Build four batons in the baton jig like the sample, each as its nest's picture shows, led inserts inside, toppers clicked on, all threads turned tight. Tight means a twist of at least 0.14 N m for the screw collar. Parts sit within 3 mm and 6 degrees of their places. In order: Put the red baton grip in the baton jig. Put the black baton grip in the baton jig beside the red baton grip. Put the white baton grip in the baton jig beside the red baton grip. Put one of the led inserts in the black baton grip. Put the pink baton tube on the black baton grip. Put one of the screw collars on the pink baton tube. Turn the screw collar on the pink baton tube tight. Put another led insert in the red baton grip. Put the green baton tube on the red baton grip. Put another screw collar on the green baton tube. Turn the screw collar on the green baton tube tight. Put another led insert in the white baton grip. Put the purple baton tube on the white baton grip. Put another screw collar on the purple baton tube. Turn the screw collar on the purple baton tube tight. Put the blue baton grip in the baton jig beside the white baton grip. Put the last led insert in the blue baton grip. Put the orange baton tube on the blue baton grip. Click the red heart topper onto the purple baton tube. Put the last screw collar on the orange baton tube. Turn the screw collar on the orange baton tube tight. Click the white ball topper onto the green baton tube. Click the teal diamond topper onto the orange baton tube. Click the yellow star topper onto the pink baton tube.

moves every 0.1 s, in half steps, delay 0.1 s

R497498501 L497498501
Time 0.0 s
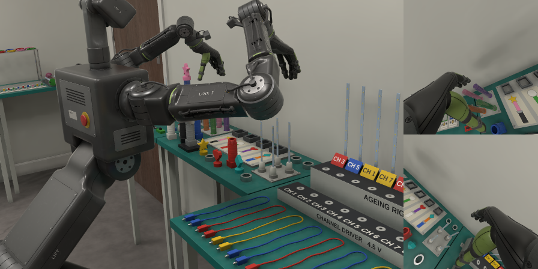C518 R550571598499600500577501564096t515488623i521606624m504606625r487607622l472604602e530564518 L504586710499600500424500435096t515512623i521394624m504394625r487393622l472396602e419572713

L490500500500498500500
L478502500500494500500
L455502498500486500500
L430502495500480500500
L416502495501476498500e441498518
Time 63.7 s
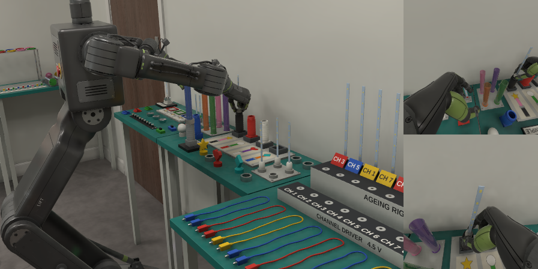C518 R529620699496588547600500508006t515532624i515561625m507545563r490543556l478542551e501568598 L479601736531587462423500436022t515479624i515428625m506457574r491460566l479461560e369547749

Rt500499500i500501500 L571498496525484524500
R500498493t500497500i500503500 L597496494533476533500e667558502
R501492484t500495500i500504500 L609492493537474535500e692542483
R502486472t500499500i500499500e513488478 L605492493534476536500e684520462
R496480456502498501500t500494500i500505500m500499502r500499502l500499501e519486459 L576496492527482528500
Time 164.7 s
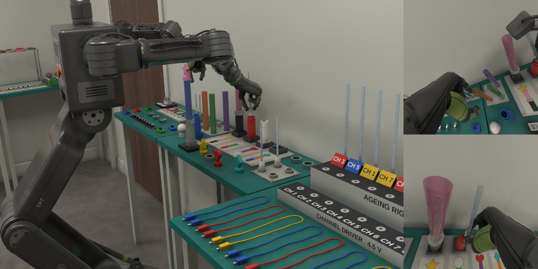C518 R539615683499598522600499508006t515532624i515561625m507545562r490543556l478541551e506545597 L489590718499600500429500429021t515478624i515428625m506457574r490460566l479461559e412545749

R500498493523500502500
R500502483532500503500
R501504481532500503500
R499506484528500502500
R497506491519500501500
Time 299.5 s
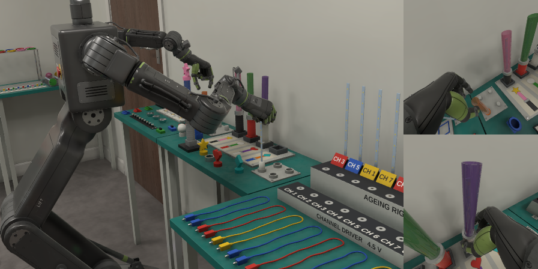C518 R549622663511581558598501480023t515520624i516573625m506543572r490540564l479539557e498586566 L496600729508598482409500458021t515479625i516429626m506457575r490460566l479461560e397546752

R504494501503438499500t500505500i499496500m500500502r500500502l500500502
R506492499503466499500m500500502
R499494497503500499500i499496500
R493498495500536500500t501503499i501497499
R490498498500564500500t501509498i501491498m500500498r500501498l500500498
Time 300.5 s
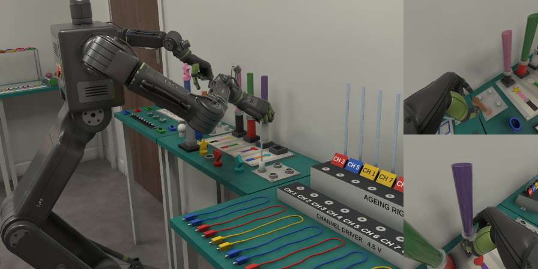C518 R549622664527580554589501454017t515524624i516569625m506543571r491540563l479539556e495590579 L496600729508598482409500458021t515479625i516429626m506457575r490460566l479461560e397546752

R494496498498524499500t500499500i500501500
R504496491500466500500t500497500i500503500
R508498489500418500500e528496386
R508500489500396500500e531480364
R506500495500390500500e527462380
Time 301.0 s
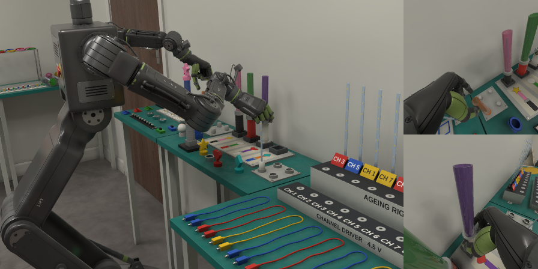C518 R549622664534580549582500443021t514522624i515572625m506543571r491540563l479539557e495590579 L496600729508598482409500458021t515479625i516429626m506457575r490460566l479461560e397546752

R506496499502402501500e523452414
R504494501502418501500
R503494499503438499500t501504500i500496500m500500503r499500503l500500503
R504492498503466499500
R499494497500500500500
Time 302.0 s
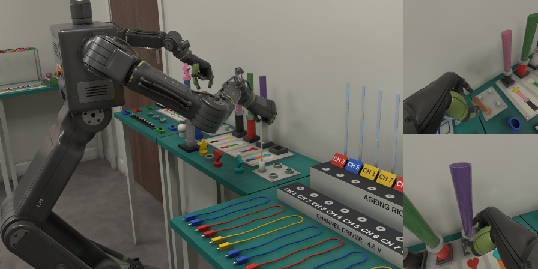C518 R549622663503581559600502493017t515525624i516570625m506543573r490540565l478539558e498586565 L496600729508598482409500458021t515479625i516429626m506457575r490460566l479461560e397546752

R489496505501608498500t501510498i501490498r500500498l500500498e467516650
R491496503498570499500t501503499i501497499m500500501r500500501l500500501e477498606
R496496499498524499500t500499500i500501500e493494539
R503498492500466500500t500497500i500503500
R508498489500418500500
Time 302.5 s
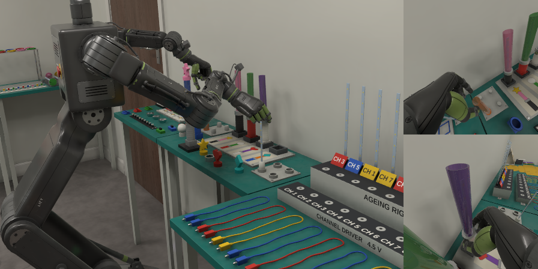C518 R549621664546580538563500423018t514524624i515571625m506543571r490540563l479539557e493590591 L496601730508598482409500458021t515479625i516429626m506457575r490460566l479461560e397546752

R508498489500396500500e531480364
R506498495500392500500e530458380
R506496499500402500500e526450413
R504496501502416501500
R504494498503438499500t501504500i500496500m500500503r500500502l500499502
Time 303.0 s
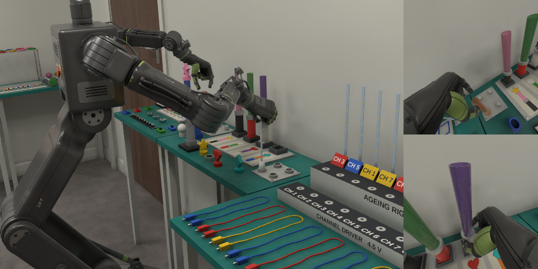C518 R549622663501581559600501497022t514521624i515573625m506543571r490540564l479540557e500583562 L496600729508598482409500458021t515479625i516429626m506457575r490460566l479461560e397546752

R504490498503466499500
R499496497500500500500i500496500
R494498498500536500500t501503500
R491500499500562500500t501508498i501492498m500500498r500501498l501501498
R490498500501588498500t501513497i501487497m500500497r500500497e478550563
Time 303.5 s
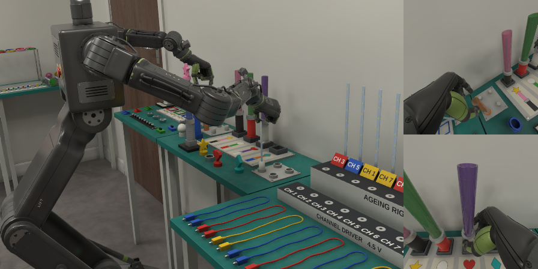C518 R549622663491580559599501514019t515523624i515571625m506543574r490540566l478539559e501580560 L496600729508598482409500458021t515479625i516429626m506457575r490460566l479461560e397546752

R490498500501606498500m500500497r500500497l501501497e475546602
R491496503501614498500t501514497i501487497m500500497r500500497e470534638
R491496506500608500500t501510498i501490498e467514650
R491496503498570499500t501504499i501497499m500500501r500500501l500500501e476500605
R494496498498530499500t500499500i500501500
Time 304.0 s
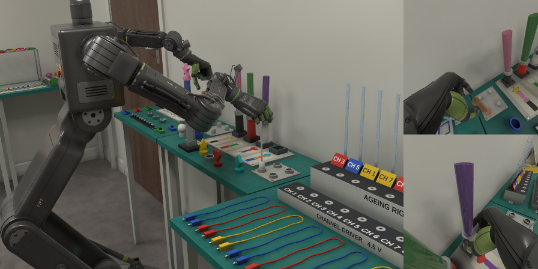C518 R549622664537580547577501437017t514525624i515570625m507543570r490540562l479540556e494590587 L496600729508598482409500458021t515479625i516429626m506457575r490460566l479461560e397546752

Rt500497500i500503500
R498498496500502500500
R498498499
hold
hold
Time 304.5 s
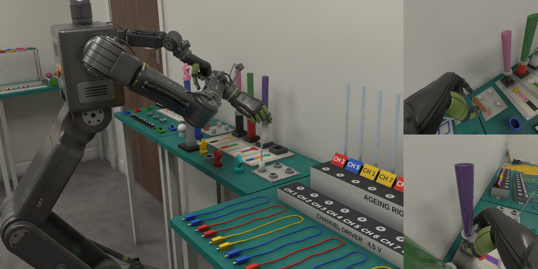C518 R549621663547580537561500421021t514522624i515573625m507543571r490540563l479540557e492590592 L496600729508598482409500458021t515479625i516429626m506457575r490460566l479461560e397546752

hold
hold
hold
R505498493500456500500
R508500491500412500500e530496377
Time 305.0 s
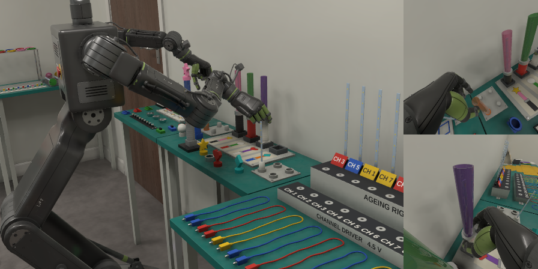C518 R549621664547580537561500421022t514521624i515573625m507543571r490540563l479540557e492590593 L496601729508598482409500458021t515479625i516429626m506457575r490460566l479461560e397546752

R508500489500394500500t501499500m500500501r500500501l500500501e532478359
R506498492502392501500e528462378
R505496496502402501500m500500501e524454412
R506494499503416499500i500501500m500500501r500500501
R504492501503438499500t500504500i500496500m500501502r500500502l500499502
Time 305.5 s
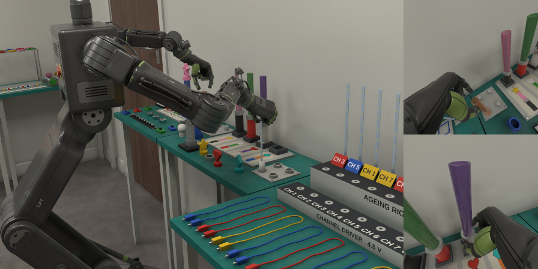C518 R549622663506581559599501489023t515521624i515573625m507543572r490540564l478540558e500583562 L496600729508598482409500458021t515479625i516429626m506457575r490460566l479461560e397546752

R504492498503468499500
R499496497501500498500i500496500
R493500495500536500500
R490500498500562500500t501507499i501493499m500500498r500501498l501501498e482542529
R490498500500588500500t502512498i502488497m500500497r500500497e478548563
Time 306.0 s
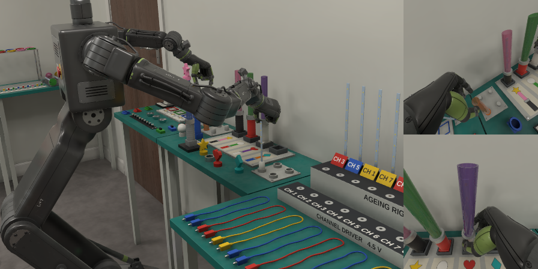C518 R549622663491580559599501514019t515523624i515571625m507544574r490540566l478539560e501580560 L496600729508598482409500458021t515479625i516429626m506457575r490460566l479461560e397546752

R492498502500606500500t502512498i502487497m500500497r500500497l501501497e476548605
R491496503501614498500t501514497i501486497m500500497r500500497
R489496505499608497500t501511498i501490498
R491496503499572497500t500504499i500497499m500500501r500500501l500500501e476498605
R496496499498524499500t500499500i500501500
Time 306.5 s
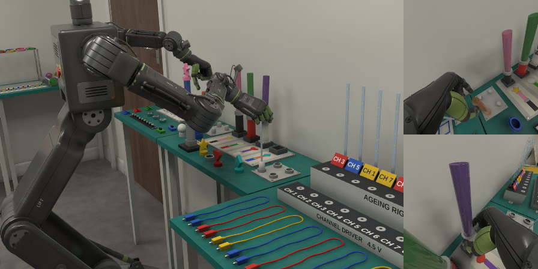C518 R549622664537580547578501437018t515524624i515569625m507544570r490540562l479540556e493591587 L496601729508598482409500458021t515479625i516429626m506457575r490460566l479461560e397547752

R506496492500466500500t500497500i500503500
R508498489500418500500e527496385
R508500489500394500500e530480362
R506498495499390502500e527462380
R504496498502404501500e525452415
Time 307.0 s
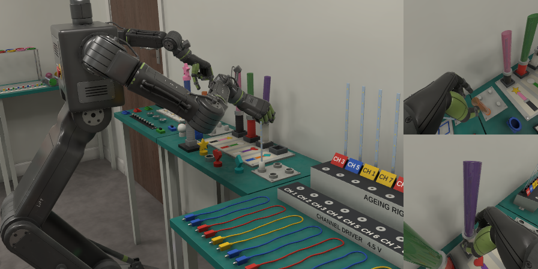C518 R549622663523581555592500461022t515521624i515573625m507544571r490540564l479540558e497588572 L496600729508598482409500458021t515479625i516429626m506457575r490460566l479461560e397546752

R504494501503418499500
R504494501503438499500t501502500i500499500m499500503r500500502l500499502
R504492498503466499500t501507499i500494499m500500502r500500501l500499501
R499494497500498500500t501502500i500499500m500500502r500500502l500499502
R495498497500536500500t500506499i500494499m500499500r499500500l501500500
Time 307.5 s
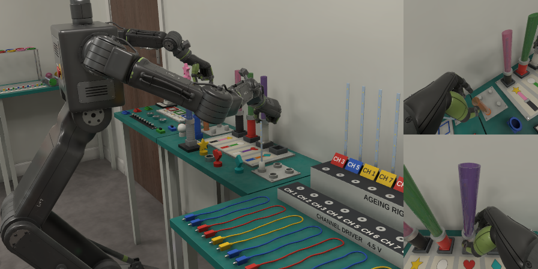C518 R549622664485580558597501523021t515522624i515572625m506544573r490540565l479539559e502577559 L496601729508598482409500458021t515479625i516429626m506457575r490460566l479461560e397546752

R491498499500564500500t500511498i501489498m500500497r500500497l501500498
R488498499501588498500t501513497i501487497m500500497e477552562
R489498502501606498500m500500497r500500497l501500497e475546602
R489498505501614498500t502514497i502487497m500500497r500500497l501500497e472534639
R491496506501608498500t501510498i501490498m500500498r500500498l500500498e467514650
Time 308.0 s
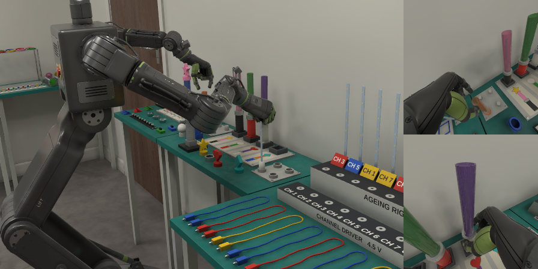C518 R549622663521580556593501463017t515525624i515570625m506544571r490540562l479539557e497588571 L496600729508598482409500458021t515479625i516429626m506457575r490460566l479461560e397546752

R491496503498570499500t500503499i500497499m500500501r500500501l500500501
R497496498498524499500t500499500i500501500
R504498491500466500500t500497500i500503500
R507498490500418500500l500500501e528498386
R507500490500396500500e530480365
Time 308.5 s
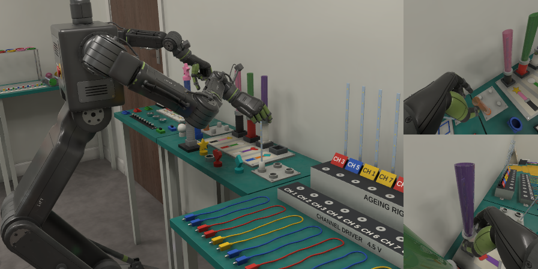C518 R549622664542580543571500430020t514523624i515572625m506543570r490540562l479539557e494590587 L496601729508598482409500458021t515479625i516429626m506457575r490460566l479461560e397546752

R506500495500390500500e527462380
R506496499500402500500e524452412
R504494501502418501500
R503494499502438501500t501504500i500496500m500500504r500500503l500500503
R505492496503466499500
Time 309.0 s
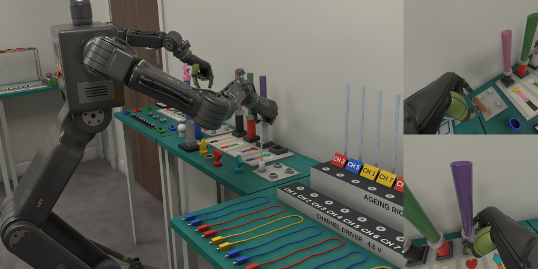C518 R549622664497581559600501504022t514521624i515573625m506544570r490540563l479539557e501581560 L496601729508598482409500458021t515479625i516429626m506457575r490460566l479461560e397547752

R499496497503500499500i500496500
R494498498500536500500t501503500
R490498500500562500500t501508498i501492498m500500497r500501498l501500498e481542531
R490498500500588500500t501513497i501487497r500500497e478548563
R490496500501606498500m500500497r500500497l501500497e474548604
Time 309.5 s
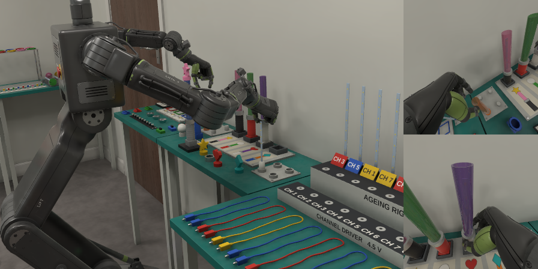C518 R549622663498580560600501501018t515524624i515571625m507543573r490540565l479539559e500583561 L496600729508598482409500458021t515479625i516429626m506457575r490460566l479461560e397546752

R491496503499614497500t501514497i501487497m500500497r500500497l501500497e470536638
R491496506499608497500t501510498i501490498l500500498e467514650
R491496503498570499500t501503499i501497499m500500501r500500501l500500501
R494496498498530499500t500499500i500501500
R499496494500510500500t500497500i500503500
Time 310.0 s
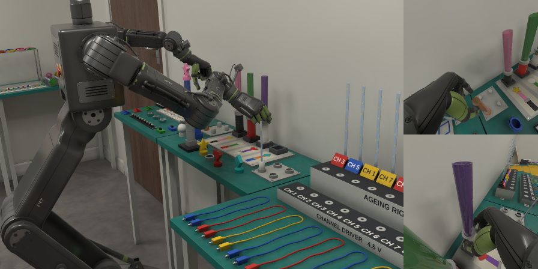C518 R549622664546580539564500423018t514524624i515570625m507543569r490540561l479539556e493590591 L496601730508598482409500458021t515479625i516429626m506457575r490460566l479461560e397546752

Rl500500501
hold
hold
hold
hold
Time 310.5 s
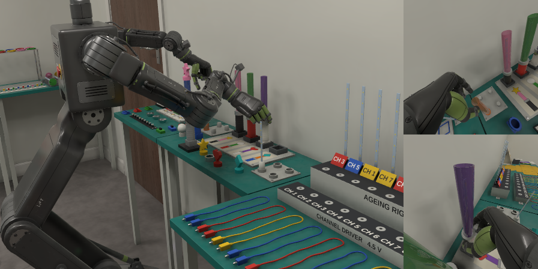C518 R549622664547580536561500421022t514521624i515573625m507544571r490540563l479539558e492590593 L496600729508598482409500458021t515479625i516429626m506457575r490460566l479461560e397546752

hold
R505498493500456500500
R508500491500412500500e531498375
R508500489500392500500t501499500m500500502r500500501l500500501e533480357
R506498492502390501500e527462377
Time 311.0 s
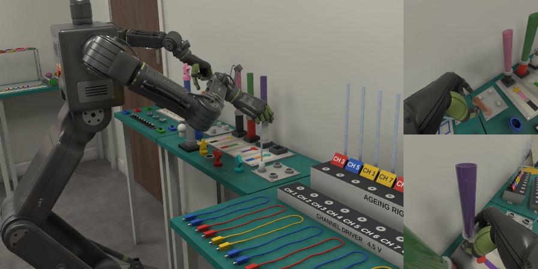C518 R549622664538581545577500436022t514521624i515573625m507544571r490540563l479539558e495590580 L496601730508598482409500458021t515479625i516429626m506457575r490460566l479461560e397546752

R505496496502404501500m500500501r500500501e524452412
R504494501503418499500i500501500r500500501
R504494501503438499500t500504500i500496500m500500501r500500502l500500501
R505490496503466499500
R499494497503500499500i500496500
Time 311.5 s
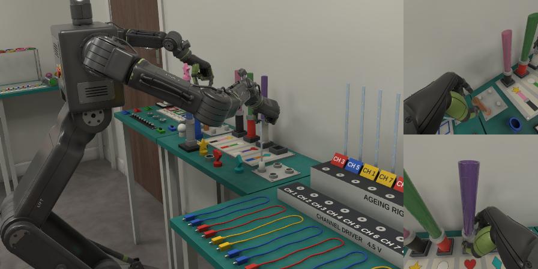C518 R549622664487580558598501521022t515521624i515573625m507543573r490540565l478539559e502578559 L496601729508598482409500458021t515479625i516429626m506457575r490460566l479461560e397547752

R495498497500536500500t500501500
R490500498500562500500t501506499i501493499m500500499r500500498l501500498
R488498499500588500500t502512498i502488497m500500497r500500497e478550563
R489498502501608498500t502513498i502487497l501500497e476544605
R491496506501614498500t501514497i501486497m500500497r500500497e472532639
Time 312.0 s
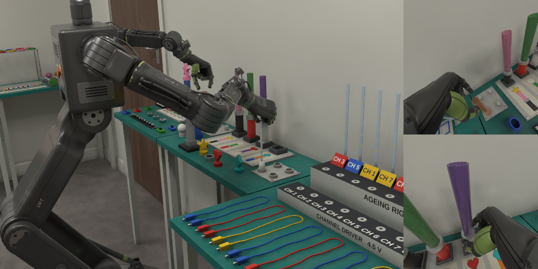C518 R549622663509580559599502483018t515524624i515570625m507543572r491540564l479539558e499586565 L496600729508598482409500458021t515479625i516429626m506457575r490460566l479461560e397547752

R491496506499608497500t501510498i501490498e467514650
R492496502498570499500t500503499i500497499m500500501r500500501l500500501
R494496498498524499500t500499500i500501500
R504498491500466500500t500497500i500503500
R507498490500418500500e527496387
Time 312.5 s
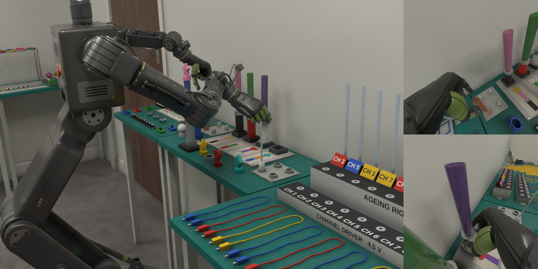C518 R549622664546580538563500422018t515523624i515570625m507543570r491540563l479539557e493590591 L496601730508598482409500458021t515479625i516429626m506457575r490460566l479461560e397546752

R510498490500396500500e531478364
R506498495500390500500e527460380
R504498498502402501500e524452412
R504494501502418501500
R506494499503438499500t500502500i500499500m499500503r499500502l500500502
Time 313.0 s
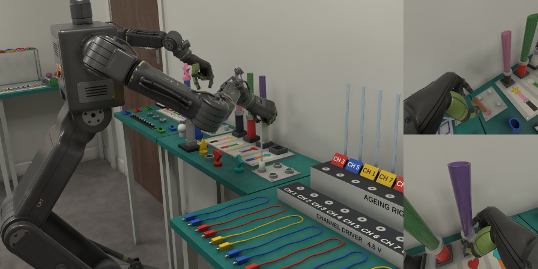C518 R549622663506581559599501489022t515521624i515573625m507543571r491540564l479539558e500583562 L496600729508598482409500458021t515479625i516429626m506457575r490460566l479461560e397546752

R504492498503466499500t501507499i501494499m499500502r499500501l500500501
R498496496500500500500t500502500i500499500m500500502r500500502l500500501
R492498497500536500500t500506499i500494499m500501500r500501500
R491498499500562500500t501510498i501489498m500500497r500500497l500500498
R490498500500588500500t502513497i502486497l501500497e477550564
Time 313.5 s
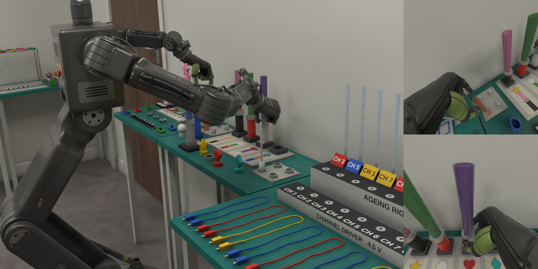C518 R549622663491580559599501514019t514524624i515571625m506543573r490540565l479539559e501580559 L496600729508598482409500458021t515479625i516429626m506457575r490460566l479461560e397546752

R491498503501606498500i501487497m500500497r500500497e476546605
R489498505501614498500t502513497i501487497m500500497r500500497l501501497e470534638
R489496505501608498500t501510498i501490498r500500498l500500498e467516650
R491496503498570499500t500503500i501497500m500500501r500500501l500500501
R496496499498524499500t500499500i501501500
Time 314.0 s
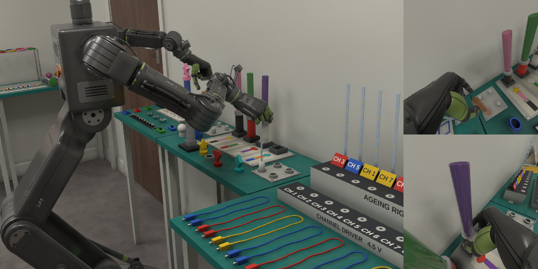C518 R549622664541580543571501430017t515524624i515570625m506543568r490540560l479540555e494590587 L496601729508598482409500458021t515479625i516429626m506457575r490460566l479461560e397546752

R504498491500466500500t500497500i500502500
R508498489500418500500e528496386
R508500489500396500500i500501500e530478365
R506500495500392500500e527460380
R506496499500402500500
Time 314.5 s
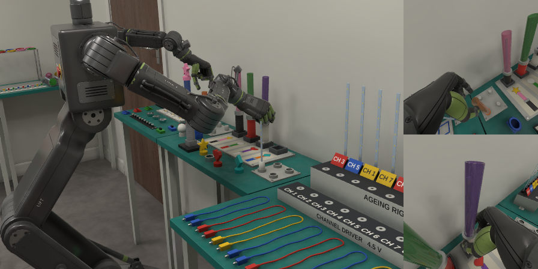C518 R549622663528580552588500452021t514521624i516572625m506543570r490540562l479539557e497588572 L496600729508598482409500458021t515479625i516429626m506457575r490460566l479461560e397546752

R504494501502416501500
R504494501503438499500t501501500i499499500m500500504r500500504l500500503
R504494498503466499500t501506500i499494499m500500503r500500503l500500502
R498496496502500501500t501501501i499499500m500500503r500500503l500500502
R493498495500536500500t501506499i501494499m500501500r500501500
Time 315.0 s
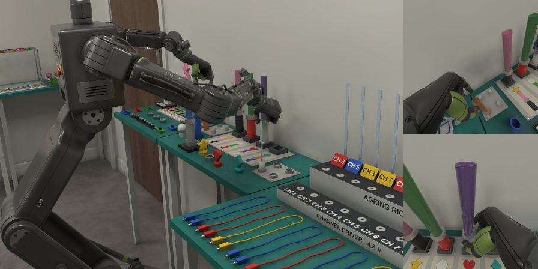C518 R549622664484580558597501525020t515523624i515571625m506543573r490540565l479539559e502577559 L496601729508598482409500458021t515479625i516429626m506457575r490460566l479461560e397546752

R491498499500562500500t501511498i501489498m500500497r500500497l500500498e482542529
R490498500500588500500t501513497i501487497l501500497e480548564
R491498503501606498500i501487497m500500497r500500497e476548605
R489496505499614497500t501514497i501486497m500500497r500500497l501501498e469536639
R489496505499608497500t501511498i501490498r500500498l500500498e467514650
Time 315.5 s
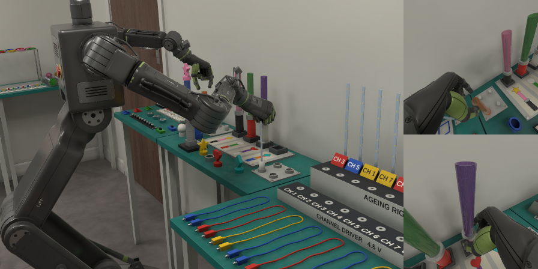C518 R549622664521580556593501463017t515524624i515569625m506543570r490540563l479539557e497588571 L496600729508598482409500458021t515479625i516429626m506457575r490460566l479461560e397546752

R491496503498570499500t500504499i500497499m500500501r500500501l500499500
R496496499498530499500t500499500i500501500l500499501
R499496494t500497500i500503500
Rt501497500
hold
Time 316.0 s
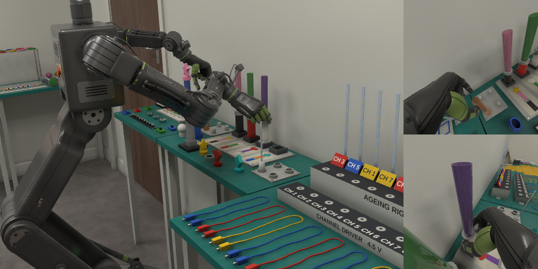C518 R549622664547580536561500421020t514522624i515572625m506544570r490540563l479539556e492589592 L496601729508598482409500458021t515479625i516429626m506457575r490460566l479461560e397546752

hold
Rl500500501
Rm500500501
hold
R502498497502478501500i500501500m500500502r500500501l500500501
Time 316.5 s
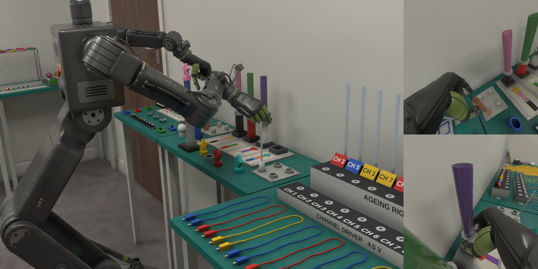C518 R549622664547580536561500421023t515520624i515573625m506544570r490540563l479539557e492589592 L496601729508598482409500458021t515479625i516429626m506457575r490460566l479461560e397546752

R505500493502436501500t500499500m500500502r500500502
R508500489500404500500m500500502l501500502e531490368
R510500490500390500500m500500502r500500502e532468366
R506498495502396501500l500500501e527454395
R504494498502412501500
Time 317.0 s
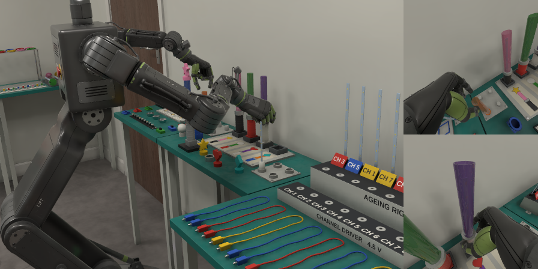C518 R549623664516581557596501471024t515519624i515574625m506543573r490540565l479539559e498587569 L496600729508598482409500458021t515479625i516429626m506457575r490460566l479461560e397546752

R504494501502426501500t500504500i500495500
R506494499503452499500
Rt500504500i500495500
R495498497500518500500t500501500i500498500
R492498497500550500500t501506499i501493499m500500499r500500499l501501499
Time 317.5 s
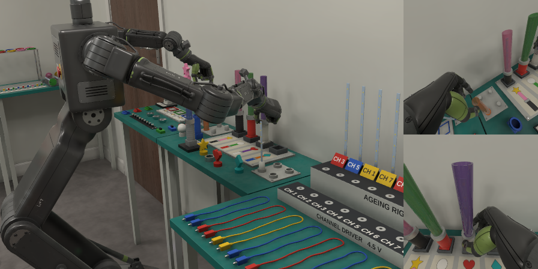C518 R549622664484580558597501525020t515522624i515570625m506543574r490540566l478539559e502577559 L496601729508598482409500458021t515479625i516429626m506457575r490460566l479461560e397546752

R490500500500576500500t501511498i501488497m500500497r500500497l501501497e479548544
R490498500501598498500t502513497i502486496e476550583
R491498503501612498500t502514497i502486496m500500497r500500497l500500497e473544623
R489498505501616498500m500500497r500500497e468526651
R489496505498592499500t500507499i500493499m500500499r500500499l500500499
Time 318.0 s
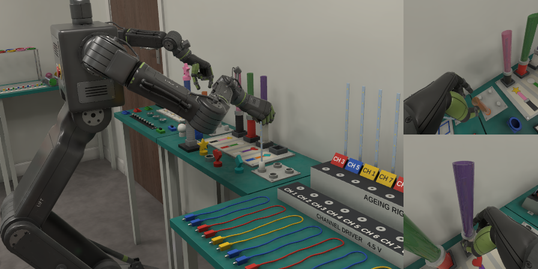C518 R549622663521580556593501464018t515523624i515568625m506543571r491540563l479540556e497589575 L496600729508598482409500458021t515479625i516429626m506457575r490460566l479461560e397546752

R492494502498548499500t499500500i499500500m500500502r500500502l500500501
R501496496500494500500t500498500i500502500m500500502r500500502
R507498490500440500500t500497500i500503500
R508500489500404500500e530488370
R506500492500390500500t500499500i500502500e531466368
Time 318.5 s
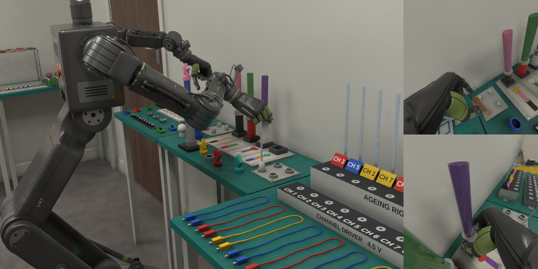C518 R549622664538580546577500436021t514521624i515571625m507543571r491540563l479540556e494590583 L496601729508598482409500458021t515479625i516429626m506457575r490460566l479461560e397546752

R505498496500396500500e527454395
R506496499502412501500m500500501r500500501l500500501
R504496501502426501500t501505500i500496500m500500503r499500503l500499503
R504492498503452499500t501504500
Ri500497500
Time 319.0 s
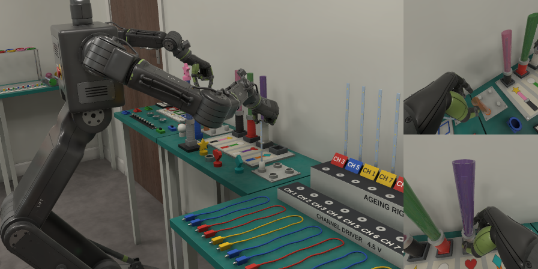C518 R549623664489580558599502517022t514521624i515572625m507543572r490540564l478539558e501579560 L496601729508598482409500458021t515479625i516429626m506457575r490460566l479461560e397547752

R494498498500518500500t500503499i500497499
R491498499500550500500t501509498i501491498m500500498r500501498l501501498
R490498500500576500500t501514497i502486497m500500497r500500497e479546544
R490496500501598498500m500500497l501501497e476548583
R491496503501612498500t502514497m500500497r500500497e473542623
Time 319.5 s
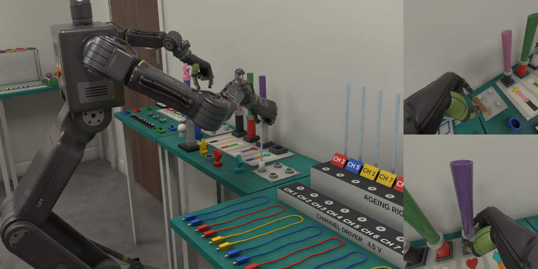C518 R549623663498580559600502501018t514524624i515570625m507543573r490540565l479539558e499584563 L496600729508598482409500458021t515479625i516429626m506457575r490460566l479461560e397546752

R491496506501614498500i501487497m500500497r500500497l501500498e468526651
R489496505499590497500t501507499i500493499m500500499r500500499l500500499e470506630
R492496502498548499500t499500500i501500500m500500502r500500502l500500501
R501496496500494500500t500498500i501502500r500500502
R507498490500440500500t500497500i500503500
